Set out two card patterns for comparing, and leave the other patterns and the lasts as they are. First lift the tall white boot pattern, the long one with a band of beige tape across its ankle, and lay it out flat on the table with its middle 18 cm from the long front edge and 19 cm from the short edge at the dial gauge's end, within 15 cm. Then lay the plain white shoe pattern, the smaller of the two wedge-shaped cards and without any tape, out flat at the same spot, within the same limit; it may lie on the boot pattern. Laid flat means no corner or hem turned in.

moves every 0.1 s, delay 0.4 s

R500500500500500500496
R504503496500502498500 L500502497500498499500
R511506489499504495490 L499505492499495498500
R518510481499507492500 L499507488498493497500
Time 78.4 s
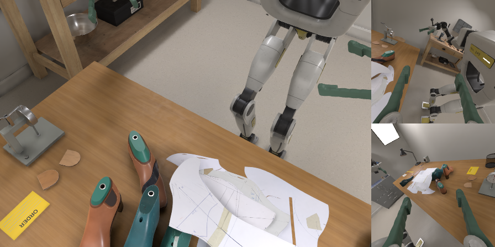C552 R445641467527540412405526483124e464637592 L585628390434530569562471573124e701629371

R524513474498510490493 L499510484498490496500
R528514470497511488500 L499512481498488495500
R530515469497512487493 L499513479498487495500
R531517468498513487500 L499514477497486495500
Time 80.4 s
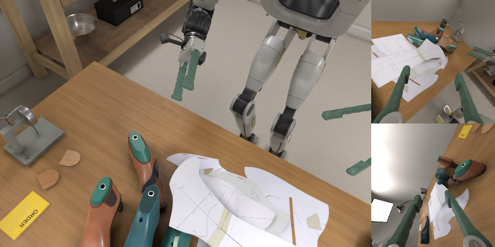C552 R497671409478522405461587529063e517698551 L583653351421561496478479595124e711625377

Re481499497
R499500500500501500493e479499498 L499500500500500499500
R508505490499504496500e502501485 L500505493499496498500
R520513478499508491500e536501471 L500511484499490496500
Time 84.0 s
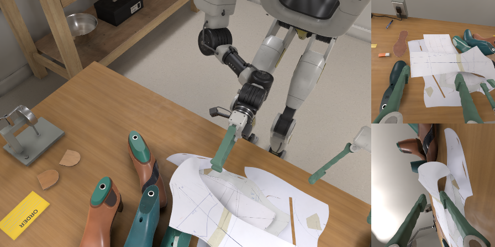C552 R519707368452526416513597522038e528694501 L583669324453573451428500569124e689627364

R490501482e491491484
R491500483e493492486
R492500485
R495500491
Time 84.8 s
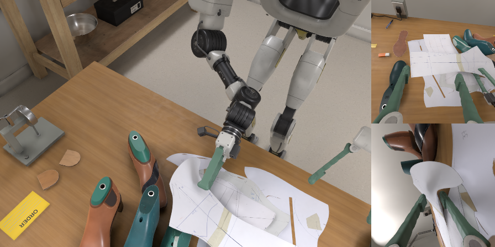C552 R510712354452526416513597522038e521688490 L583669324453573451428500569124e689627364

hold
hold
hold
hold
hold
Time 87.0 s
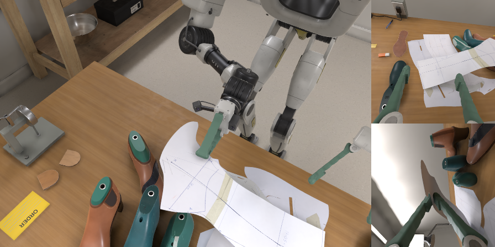C552 R507673359454502411503600500002e508686493 L583669324453573451428500569124e690627365

R487448514496497499500
R488448514496496498500
R488448514495497498500e475485499
R488451514496497499500e476484498
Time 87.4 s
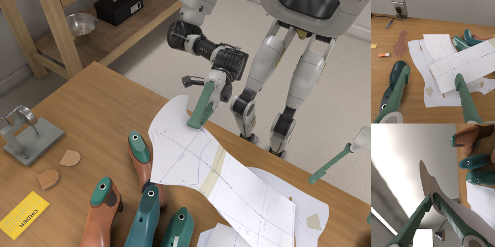C552 R502650365459497409505600494002e498683495 L583669324453573451428500569124e690627365

R489456512496497499500e478485499
R491465510497498499500
R494475507498499499500
R497487504498499500500
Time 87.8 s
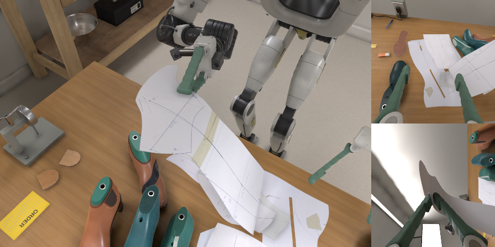C552 R496628372463493407508599489002e488677495 L583669324453573451428500569124e690627365

R499495501
hold
R500500500
hold
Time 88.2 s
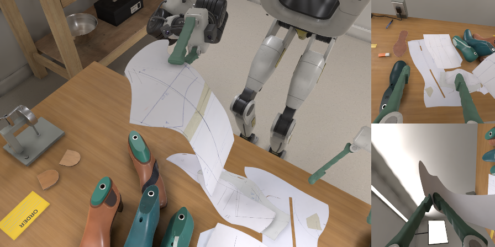C552 R493613376466490407510598486002e481672494 L583669324453573451428500569124e690627365

hold
hold
hold
R493505508500499500500
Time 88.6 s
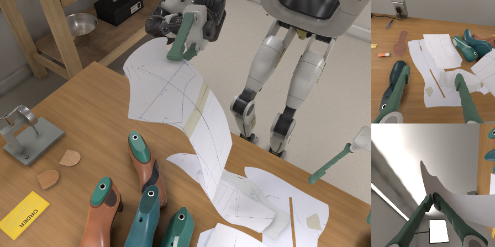C552 R492611377466489407510598484002e480672495 L583669324453573451428500569124e689627364

R485510518500498500500
R477516529499497500500
R473519535499496500500e459488566 L499500501
R471522537499495501500e463486573
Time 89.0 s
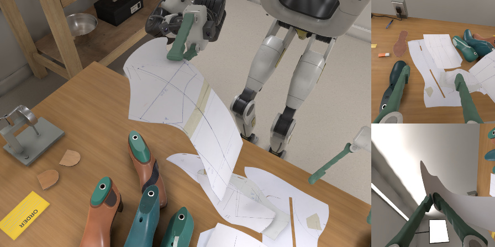C552 R492611377466489407510598484002e480672495 L583669324453573451428500569124e689627364

R470522537500495501500e474487574
R470524538e480482572
R469524538501498500500e481474568
R468526537501499499500e485471563 L501500500
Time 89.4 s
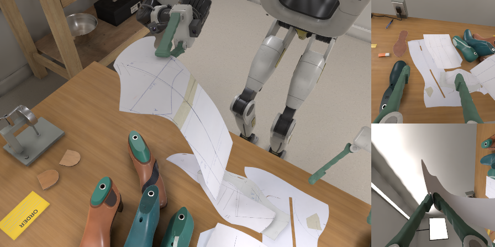C552 R484618388470488405510598484002e468670515 L583669324453573451428500569124e690627365

R468528536502500499500
R467528536503502500500
R467529535503503500500
R468530535503503500500
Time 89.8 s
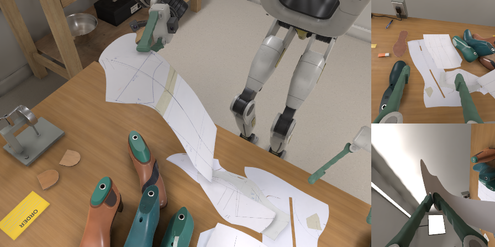C552 R473626402474488404510598485002e459662546 L582669324453573451428500569124e689627365

R469532534504503500500
R470533534504504500500
R470534534504504501500
R471535533504503501500
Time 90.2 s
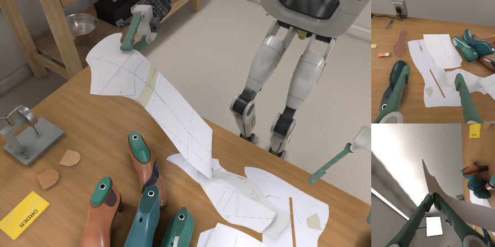C552 R459638419474492404511599489002e456649569 L583669324453573451428500569124e690627365

R471536532504503501500
R472537531505503501500
R473538529505503501500
R474538527505503502500
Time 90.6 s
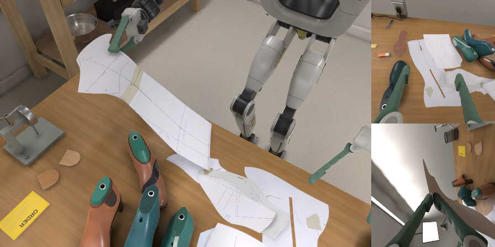C552 R446652434470497405511599494002e456636582 L583669324453573451428500569124e690627365

R475539525506503501500
R475539524507502501500
R476540522507502501500e500500500
R478539520507502500500
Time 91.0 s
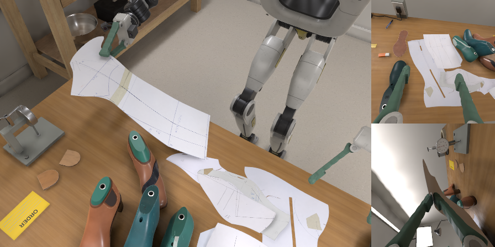C552 R433670449466504406509600501002e457628587 L583669324453573451428500569124e690627365

R479538517506502500500
R482537515506501499500
R486534512505501499500
R488531509505501499500
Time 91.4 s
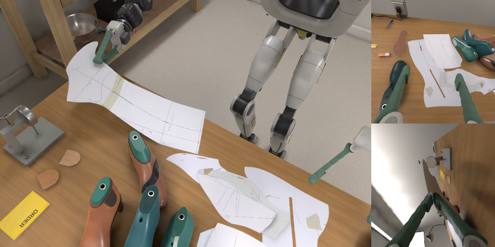C552 R423687460463512408507599510002e457628588 L583669324453573451428500569124e690627365

R490530507505500499500
R491526506504500499500
R492522506503500498517
R496514503
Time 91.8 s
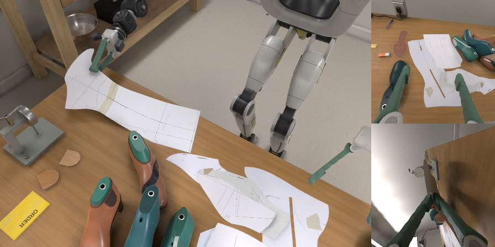C552 R415702467462519410508598518002e459632587 L583669324453573451428500569124e690627365

R498505501501501500500
R500500500
hold
hold
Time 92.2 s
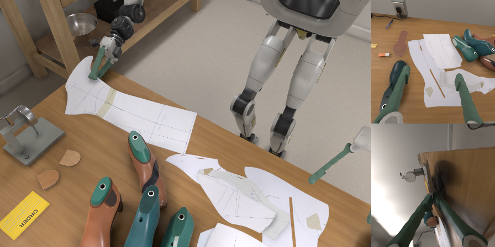C552 R412713469463524411509597523002e460638586 L583669324453573451428500569124e690627365

R500500500501500500508
R500499499503500498500
R499497499507500497515
R499495498511500496500
